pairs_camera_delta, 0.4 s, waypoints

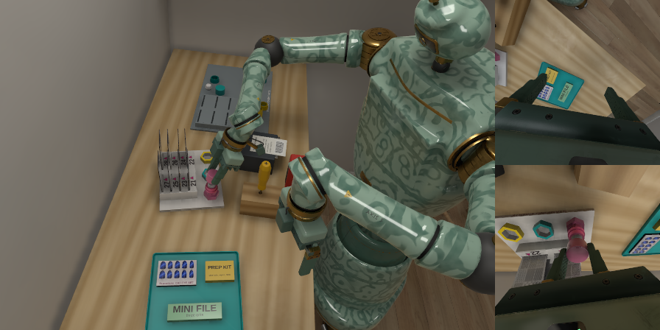R -97 28 1134, -45 70 56, 32 71 -63, 37. L 92 159 791, -8 68 73, 30 71 -63, 110. Base. Camera 955, 8 -68 -73

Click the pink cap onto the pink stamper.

R: position x=+0 y=+8 z=+6 rotation rx=-0.1 ry=+0.1 rz=+0.1 grip=-37 | base forward=+0 left=+0 turn_left=+0.0
